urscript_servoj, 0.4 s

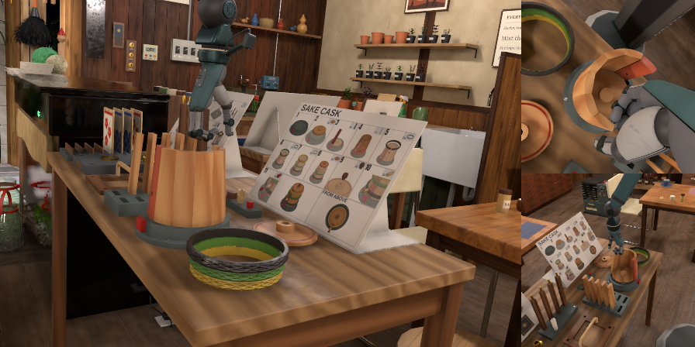R joints -30 56 93 30 -165, 543 251 207, 58 16 -80, -77 -21 -60, 12, tips 16 45 123, 23 71 99, 5 74 105. Torso joints 890. Base. Camera 360 -691 323, 26 94 -20, 96 -25 9
servoj([-0.5229, 0.9860, 1.6270, 0.5279, -2.8810])
rq_move(223)
set_thumb([0.016, 0.045, 0.123])
set_index([0.023, 0.071, 0.099])
set_middle([0.005, 0.074, 0.105])
set_torso([0.890])
set_base([0.000, 0.000, 0.0000])

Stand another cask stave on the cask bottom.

servoj([-0.5983, 1.0200, 1.5066, 0.6122, -2.2613])
rq_move(221)
set_index([0.023, 0.070, 0.100])
